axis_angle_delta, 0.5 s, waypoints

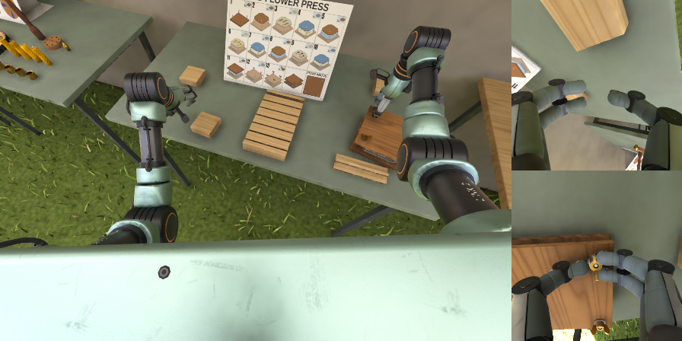R 613 -442 61, 0 0 -100, 84 -54 0, 8, tips 0 -17 130, 12 8 130, -12 8 131. L 634 231 86, 58 -1 -82, -47 82 -34, 24, tips 0 22 129, 12 -20 131, -12 -20 130. Base. Camera 117 -3 613, 45 -1 -90, -3 -100 0

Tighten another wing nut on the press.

right position: 0.0 0.0 -0.4; rotation: 0.00 0.00 -1.00 32.7; gripper: 0.0; thumb: 0.0 1.7 -1.0; index: 0.0 -1.1 -0.7; middle: 0.0 -1.2 -0.8
left position: 0.0 0.0 0.0; gripper: 2.5; thumb: 0.0 0.0 0.0; index: 0.0 0.0 0.0; middle: 0.0 0.0 0.0
base: 0.0 0.0 0.0
